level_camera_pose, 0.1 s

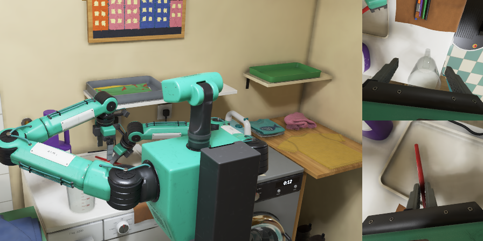R -266 942 1787, -49 84 25, 45 0 89, 11. L -264 766 1538, -4 100 8, 47 10 -87, 101. Base. Camera 991, 2 38 93, 100 -5 0
R434736697451584525545500589011 L434692635496600508547510413101 B500500500

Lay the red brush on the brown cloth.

R439735695448584517533501594008 L434692635495600508547510413101
